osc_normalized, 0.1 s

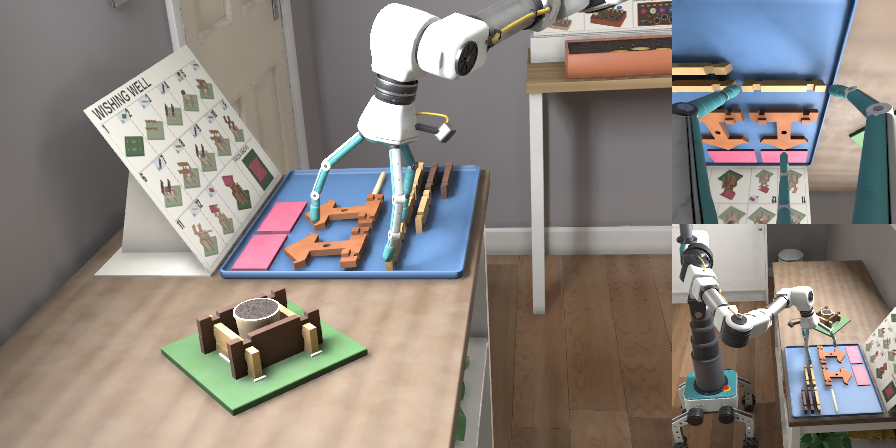R 546 -298 848, 26 -1 -97, 50 85 13, 148, tips 0 -80 199, 70 40 199, -70 41 200. Base. Camera 315 948 1383, 20 -90 -38, -98 -18 -10

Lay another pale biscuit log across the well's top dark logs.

[0.003, -0.005, -0.008, 0.000, 0.000, 0.000, -0.70, 0.000, 0.000, 0.000, 0.000, 0.000, 0.000, 0.000, 0.000, 0.000, 0.000, 0.000, 0.000]
